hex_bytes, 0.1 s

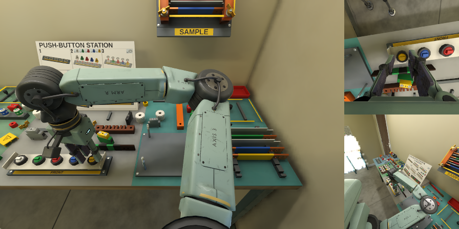R -253 415 255, 0 100 0, -99 0 15, 35. Base. Camera 484, 0 69 73, 100 0 0

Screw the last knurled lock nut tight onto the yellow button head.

8058038207FC7F1574B5A800800800
